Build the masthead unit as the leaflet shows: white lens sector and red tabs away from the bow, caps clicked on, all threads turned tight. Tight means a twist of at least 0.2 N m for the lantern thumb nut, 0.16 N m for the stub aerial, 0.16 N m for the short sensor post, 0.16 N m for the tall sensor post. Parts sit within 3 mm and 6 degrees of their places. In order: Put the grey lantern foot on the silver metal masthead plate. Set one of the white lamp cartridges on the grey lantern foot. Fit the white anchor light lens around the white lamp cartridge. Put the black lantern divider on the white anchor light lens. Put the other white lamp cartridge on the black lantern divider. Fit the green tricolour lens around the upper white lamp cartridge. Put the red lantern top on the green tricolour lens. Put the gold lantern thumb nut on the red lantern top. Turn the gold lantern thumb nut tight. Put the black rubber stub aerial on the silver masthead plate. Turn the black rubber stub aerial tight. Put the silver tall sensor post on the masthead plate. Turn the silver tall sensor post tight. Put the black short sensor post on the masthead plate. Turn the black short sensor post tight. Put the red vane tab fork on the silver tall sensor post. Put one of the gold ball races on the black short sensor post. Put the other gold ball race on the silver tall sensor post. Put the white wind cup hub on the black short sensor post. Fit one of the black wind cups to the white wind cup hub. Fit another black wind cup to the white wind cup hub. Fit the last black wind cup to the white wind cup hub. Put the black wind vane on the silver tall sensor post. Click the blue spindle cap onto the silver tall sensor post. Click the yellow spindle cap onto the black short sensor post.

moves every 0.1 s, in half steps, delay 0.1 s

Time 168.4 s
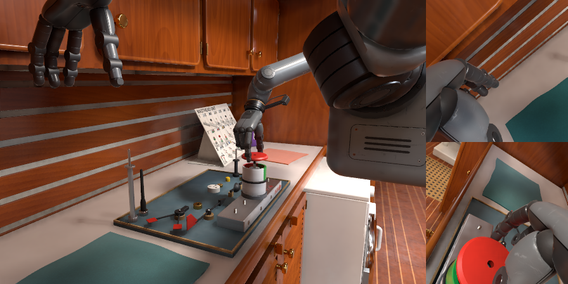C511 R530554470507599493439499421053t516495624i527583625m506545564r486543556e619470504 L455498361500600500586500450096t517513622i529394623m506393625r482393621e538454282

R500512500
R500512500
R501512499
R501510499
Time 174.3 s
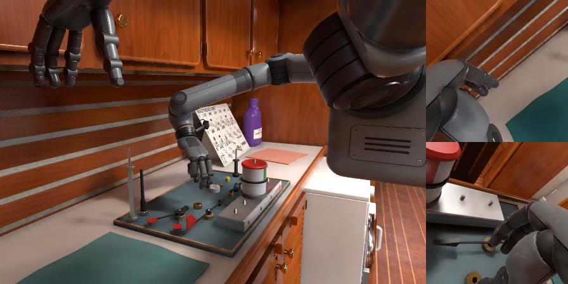C511 R490575467502600500549499413043t517516624i526575625m506576625r487540567e553492495 L455498361499600500586500450096t517513622i529394623m506393625r482393621e538454282

R489540500500470503500t500510499i500496500m500494499r500500498
R499520501500486503500t500501500i500501500m500501500r500501500
R500504503501496501500i500502500m500502500
hold
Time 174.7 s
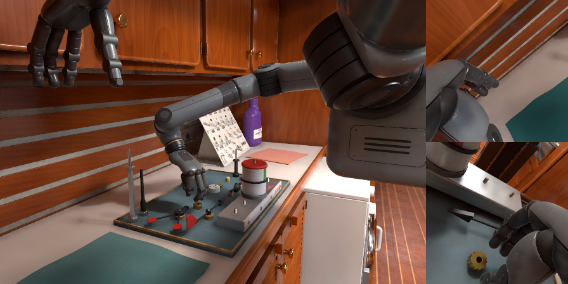C511 R486583466501600499568499427032t517523623i526572625m506572624r487540565e545499487 L455498360500600500586500450096t517513622i529394623m506393625r482393621e538454282

Rr500500501
R504506501
R516522507
R522532509t500505500i500495500m500495500
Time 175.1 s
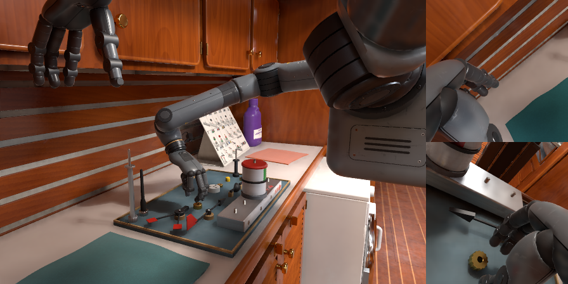C511 R487584466500600500568500427039t517519624i526575625m506575624r487540567e545499487 L455498361500600500586500450096t517513622i529394623m506393625r482393621e538454282

R513532507501502501500
R503524503t500505500i500495500m500495500
R500512500500500500500t500504500i500495500m500495500
Rt500504500i500495500m500495500
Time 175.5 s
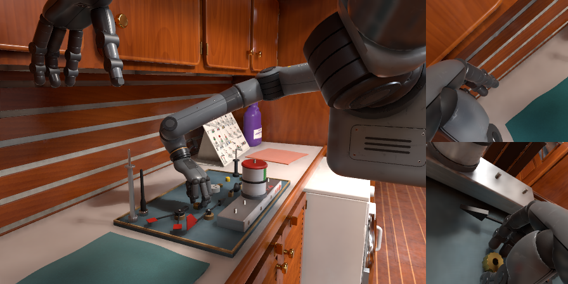C511 R489590468500600501567500426030t517524624i526570625m506570624r487540567e547502488 L456498361500600500586500450096t517513622i529394623m506393625r482393621e538454282

Rt500504500i500495500m500495500
Rt500504500i500495500m500495500
Rt500499500i500495500m500499500
Rt500503499i500499499m500499499
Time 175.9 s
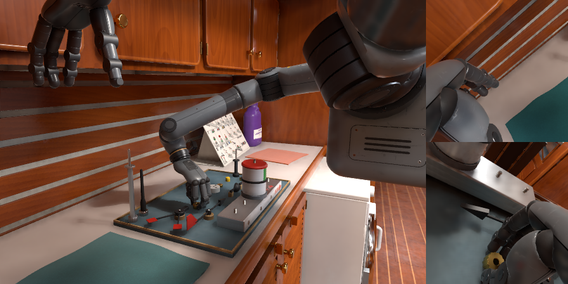C511 R489590468500600500568500426021t517527624i525565625m506565625r487540567e547502488 L455498361500600500586500450096t517513622i529394623m506393625r482393621e538454282

Rt501509498i500498499m500497499r500500498
Rt501514497i500497499m500495498r500500497
Rt501510498m500496499
Ri500495499m500495498r500500497
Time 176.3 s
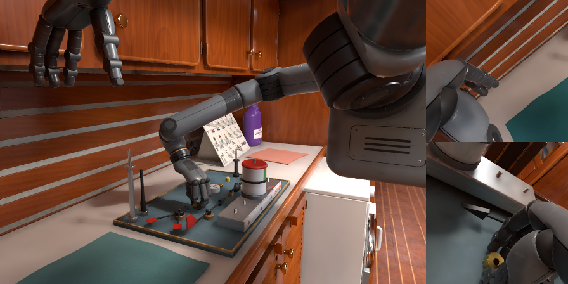C511 R489590468500600500568500426019t517528623i525564625m506564625r487541565e547502488 L455498361500600500586500450096t517513622i529394623m506393625r482393621e538454282

Rr500500497
Rr500500497
R500488500500494500500
R503462500500484500500r500500497
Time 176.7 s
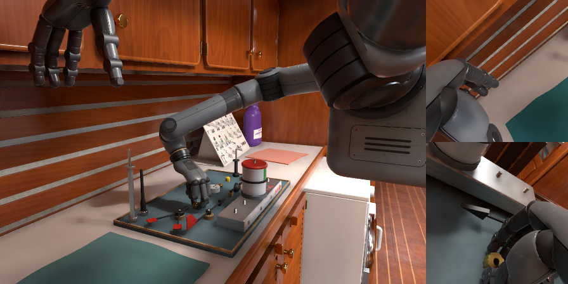C511 R489590468500600500568500426019t517529624i525564625m506564625r487541562e547502488 L455498361500600500586500450096t517513622i529394623m506393625r482393621e538454282

R508434500500472500500e503456508
R520414499500458500500e507440512
R535406500501448499500r500501498e516436518 Le503494503
R555406502501444499500t501511497i500494498m500494498e528436526
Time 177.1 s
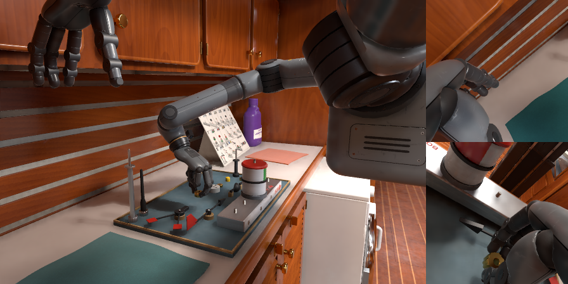C511 R491578468499600500581501441019t517529624i525564625m506564625r487541559e548494490 L455498361500600500586500450096t517513622i529394623m506393625r482393621e538454282

R571414503501442499500t501512497
R584424504500442497500t501513497i499493498m500493498r500501499
R594434505500442497500
R599440505500442497500i500494498r500501499e568452530
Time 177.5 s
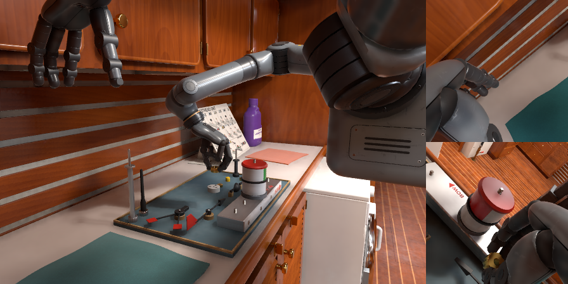C511 R505560468499600501598501480018t517529624i525563624m506564625r487542557e557481497 L455498361500600500586500450096t517513622i529394623m506393625r482393621e538454282

R598446504500444497500m500493497e572452526
R591454503500448497500
R575470502500456497500
R555496502500466497500
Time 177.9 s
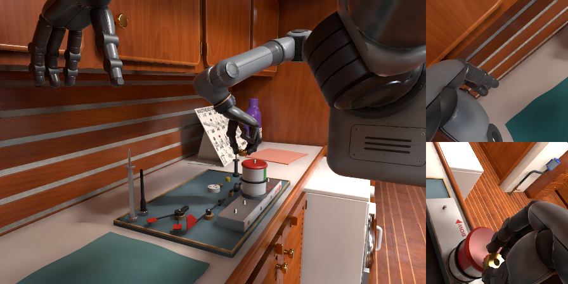C511 R526548469499600501598501521018t517529624i525563624m506564625r486543556e572471503 L455498361500600500586500450096t517513622i529394623m506393625r482393621e538454282

R531512502500478497500
R513510501500490497500
Rt502511497i500496499m500495498
Rt501509497i500497499
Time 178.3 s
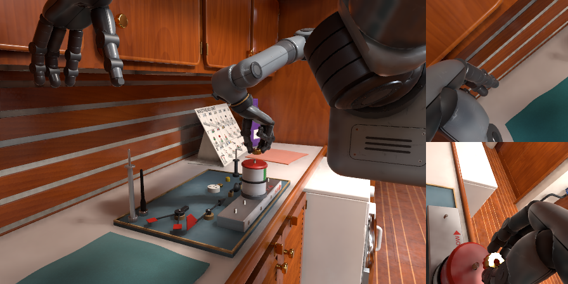C511 R534548469499600500592500538018t517529624i525563624m506564625r486543556e578471504 L456498361500600500586500450096t517513622i529394623m506393625r482393621e538454282

hold
R499504504t501509498m500495498
R496510513
R493516516
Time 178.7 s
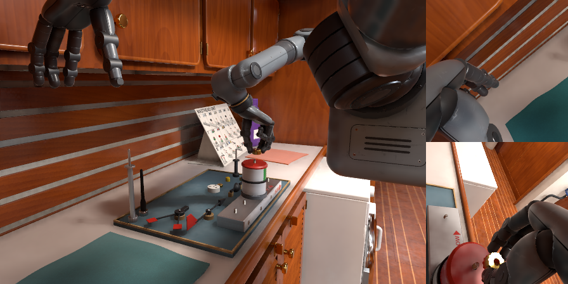C511 R533549470500600501592500538019t517528623i525563624m506564625r486543556e578471504 L455498361500600500586500450096t517513622i529394623m506393625r482393621e538454282

R496518510497500500500
R499514501
R500506500
hold
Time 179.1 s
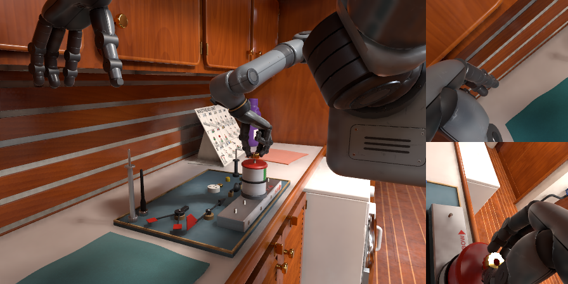C511 R533552472500600499592500538019t517528624i525563624m506564625r486543556e578473505 L455498361500600500586500450096t517513622i529394623m506393625r482393621e538454282

hold
hold
R500500500
R500502500
R501506499
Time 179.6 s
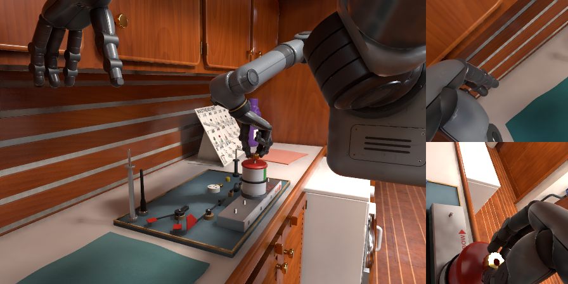C511 R533552472500600499592500538019t517528624i525563624m506564625r486543556e578473505 L455498361500600500586500450096t517513622i529394623m506393625r482393621e538454282

R501508499
R500510500
R500512500
R500498500
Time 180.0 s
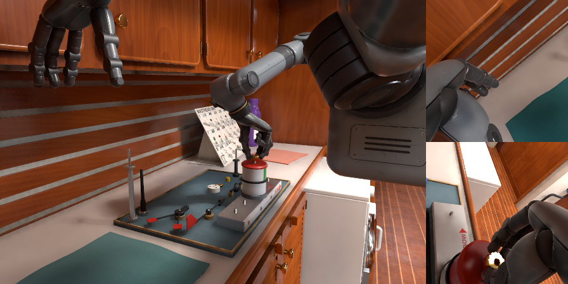C511 R533554472500600499592500538019t517528624i525563624m506564624r486543556e577474505 L455498361500600500586500450096t517513622i529394623m506393625r482393621e538454282

hold
hold
hold
hold
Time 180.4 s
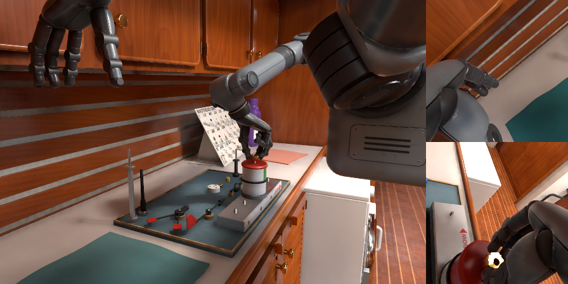C511 R533554472500600499592500538019t517528624i525564624m506564624r486543556e577474505 L455498361500600500586500450096t517513622i529394623m506393625r482393621e538454282

hold
hold
hold
hold
R501504499
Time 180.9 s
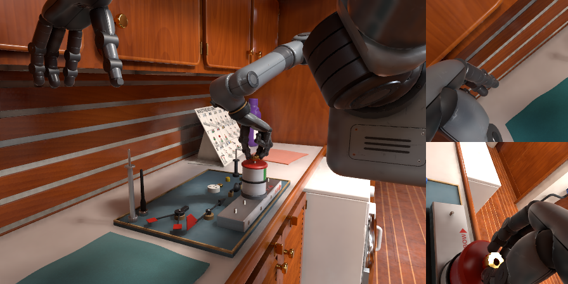C511 R533554472500600499592500538019t517528624i525564624m506564624r486543556e577474505 L455498361500600500586500450096t517513622i529394623m506393625r482393621e538454282

R500508500
R501512501
R500510500
hold
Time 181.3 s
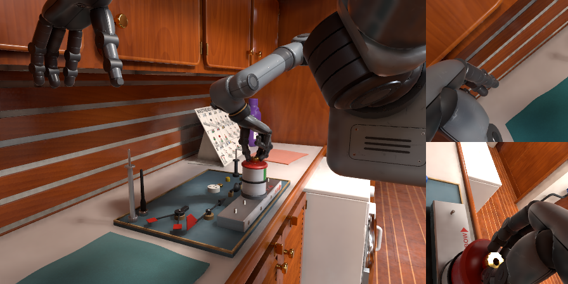C511 R533555472500600499592500538019t517528624i525564624m506564624r486543556e577475505 L455498361500600500586500450096t517513622i529394623m506393625r482393621e538454282

R501498499t501510497i500495499
hold
hold
Rm500495498
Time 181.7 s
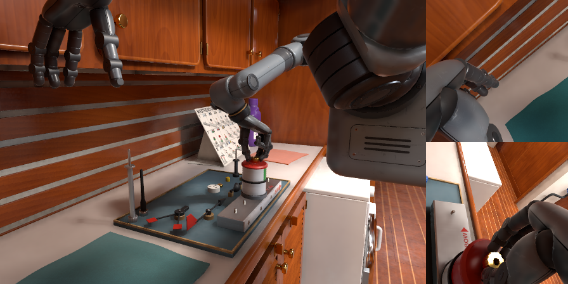C511 R533555472500600499592500538019t517529623i525564624m506564624r486543556e577475505 L455498361500600500586500450096t517513622i529394623m506393625r482393621e538454282

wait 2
R501500499501550501500t500512497m500494498
R500500500503600500500t501513497i500494499
R501500501500618500500e531498507
R503500500499618501500
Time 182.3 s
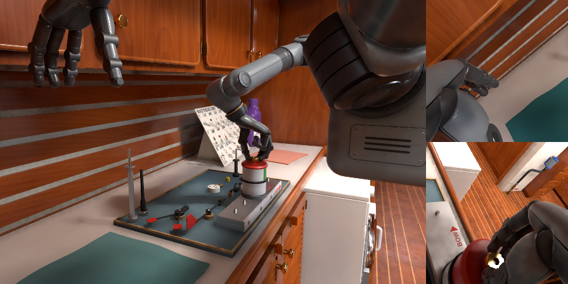C511 R533555472500600501600500503018t517529623i525564625m506564624r486543556e579475506 L455498361500600500586500450096t517513622i529394623m506393625r482393621e538454282

R503500500499620501500
R503500500499620501500e577494509
R501500499499620501500
R501502499500620503500t501509497i500496498m500495498
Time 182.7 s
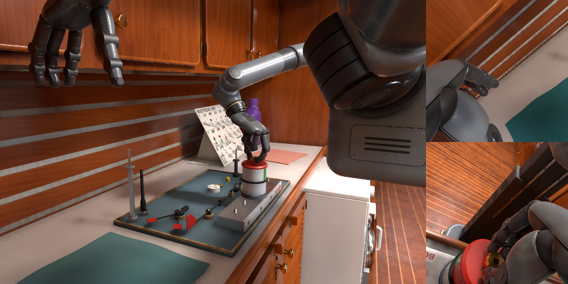C511 R533555472500600500566500425018t517529623i525563625m506564624r486543556e592474508 L455498361500600500586500450096t517513622i529394623m506393625r482393621e538454282

R501502499501618501500t500503499i500499499m500498499
R501500499499612501500t500499500i500501500m500501500
R500500500499570501500t500499500m500501500
R500500500499526501500t500498500i500502500m500502500
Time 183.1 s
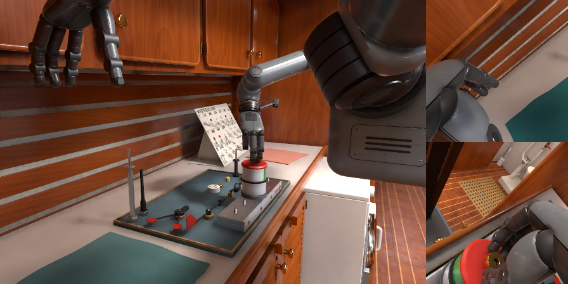C511 R533555471500600501484501401020t517528623i525564624m506565624r486543556e613473506 L456498361500600500586500450096t517513622i529394623m506393625r482393621e538454282

Rt500497500i500503500m500502500
Ri500503500m500503500
R500500500500490500500i500504500m500502500r500499502e490496502
R500500500501454499500i500502500r500499505e452498510
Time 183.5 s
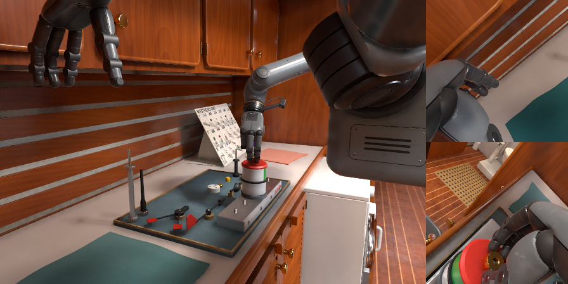C511 R533555471500600500473500404026t517525623i525567625m506568625r486543556e616472505 L455498361500600500586500450096t517513622i529394623m506393625r482393621e538454282

R496502502503414500500r500497506
R494502500501392499500r500498506
R493502499500388497500r500499505e400510508
R496500499500386497500r500500504
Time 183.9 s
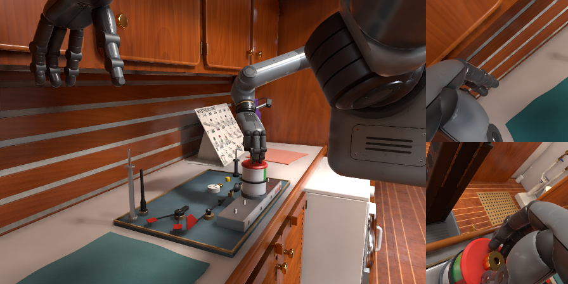C511 R533555472500600501525501403028t517525623i526569625m506569625r487540562e602473508 L456498361499600500586501450096t517513622i529394623m506393625r482393621e539454282

R499498499501388499500e415506494
R501498499501388499500
R501498499501388499500e437502488
R499500499501388499500
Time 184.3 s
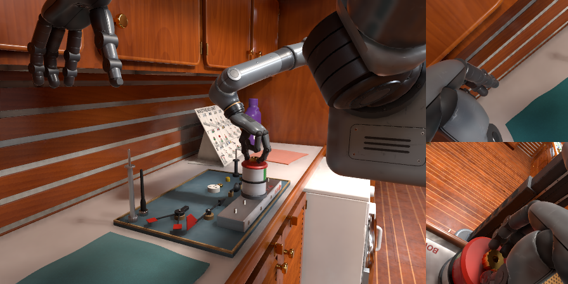C511 R532555471500600500588500453028t517525623i526569625m506569625r487540566e585475507 L455498361499600500586500450096t517513622i529394623m506393625r482393621e538453282

R497500500501388499500t500502500i500498500m500497500
R499500499501388499500t500504499m500498499e474498492
R500500497501404499500t502517496i499492498m500492497r500501498
R501498499503482500500t503529490i499485496m500487495r500500497
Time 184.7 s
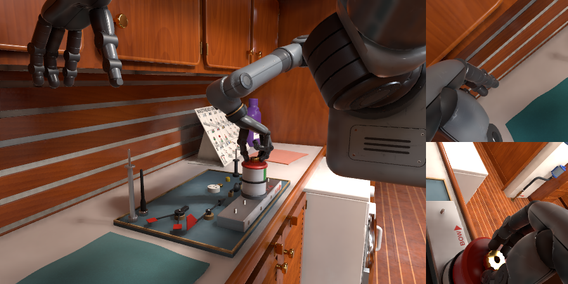C511 R532556472500600500595500532025t517526623i525568625m506567624r487540566e577475505 L455498361500600500586500450096t517513622i529394623m506393625r482393621e538454282

R500500500501570501500t503529488i499485495m500485494r500500497
R501500501499612501500t502524491i499488497m500489496r500500497e520498505
R501500501499620501500t502521492m500489496r500500497
R503500500499620501500t502518494i499490497m500490497r500500497
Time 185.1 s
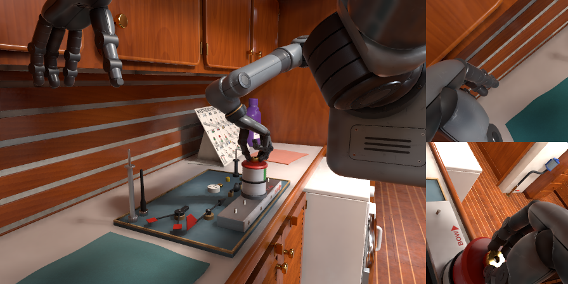C511 R532556472500600501600500505017t517532622i525565624m506565624r487540563e578475506 L455498361500600500586500450096t517513622i529394623m506393625r482393621e538454282

R503500500499620501500t502513496i499493498m500492498r500500497e561492511
R501500499499618501500t502509498i500495499m500495499
R501500499501620501500t501506499i500497499m500497499r500501497
R501500499501620501500t501504499i500498499m500498499
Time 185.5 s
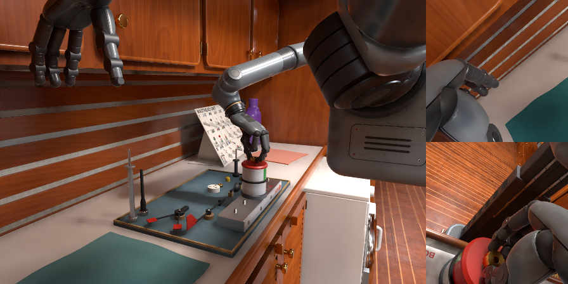C511 R533556472500600500566500425018t517531623i525565624m506565624r487540559e591474508 L456498361500600500586500450096t517513622i529394623m506393625r482393621e538453282

R501502499499620501500t500502500i500499500m500499500r500501499
R501502499499620504500t500501500r500500501
R500500497500602503500t500501500i500501500m500501500r500499502
R499500499499520501500t500500499i500501500e514492494
